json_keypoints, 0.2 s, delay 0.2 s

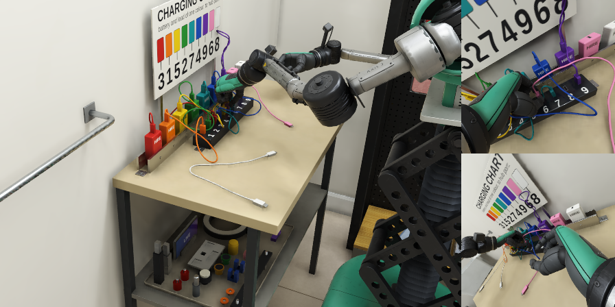R 502 -169 112, 0 98 -21, 100 0 0, 14, tips 15 26 124, 15 67 125, 7 43 74, -10 40 66, -21 39 59. L 608 15 53, 8 -23 -97, -100 2 -9, 0, tips 19 -46 120, 15 -69 127, 6 -45 63, -10 -43 56, -22 -42 51. Base. Camera 28 1398 744, 33 -80 -50, -92 -40 4
{"right": {"points": [502.4, -286.7, 137.1, 485.4, -169.3, 112.3, 519.2, -169.3, 112.2], "thumb": [14.9, 26.3, 124.3], "index": [15.3, 66.9, 125.3], "middle": [6.7, 43.2, 74.1], "ring": [-9.8, 40.3, 65.9], "little": [-21.5, 39.3, 59.3]}, "left": {"points": [597.9, 42.3, 169.6, 597.6, 15.3, 52.3, 617.5, 14.9, 54.0], "thumb": [19.3, -46.1, 120.2], "index": [14.9, -68.6, 127.1], "middle": [6.3, -44.8, 62.5], "ring": [-9.9, -43.1, 56.0], "little": [-21.8, -41.7, 51.1]}, "base": [0.0, 0.0, 0.000]}

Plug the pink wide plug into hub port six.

{"right": {"points": [504.1, -286.4, 136.4, 487.1, -169.1, 111.3, 520.9, -169.1, 111.2], "thumb": [15.1, 25.8, 124.3], "index": [15.1, 66.8, 125.3], "middle": [6.6, 43.2, 74.1], "ring": [-9.9, 40.3, 66.0], "little": [-20.9, 39.5, 58.7]}, "left": {"points": [582.0, 41.1, 164.2, 593.9, 15.5, 47.1, 613.6, 15.8, 50.8], "thumb": [18.6, -63.2, 112.0], "index": [22.1, -27.0, 109.7], "middle": [6.2, -44.8, 62.6], "ring": [-10.1, -42.9, 55.8], "little": [-21.4, -41.7, 51.0]}}
